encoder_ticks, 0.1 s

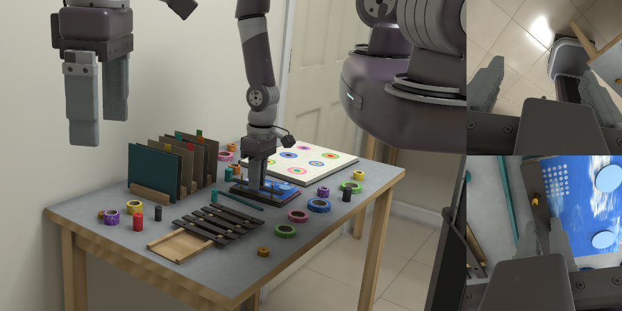R joints 29 65 23 107 -1 -15 0, 292 -318 43, -1 1 -100, -48 -88 0, 17. L joints 20 33 3 96 0 47 -20, 466 338 361, 0 0 -100, 0 -100 0, 94. Torso joints 879. Base. Camera 284 873 515, 6 -95 -32, -99 -8 6
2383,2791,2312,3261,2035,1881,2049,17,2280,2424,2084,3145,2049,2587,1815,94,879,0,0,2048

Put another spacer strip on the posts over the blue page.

2383,2803,2313,3250,2035,1879,2049,0,2280,2424,2084,3145,2049,2588,1816,94,879,0,0,2048
